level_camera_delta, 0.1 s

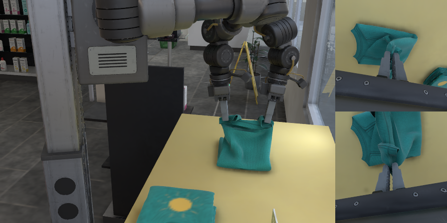R 190 494 1162, 15 99 -5, -17 -2 -99, 7. L 326 494 1141, -18 97 -14, -16 -17 -97, 7. Base. Camera 1432, 0 38 93, 100 0 0

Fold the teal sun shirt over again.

R503514513499501500499 L503514511499501500501 B500500500
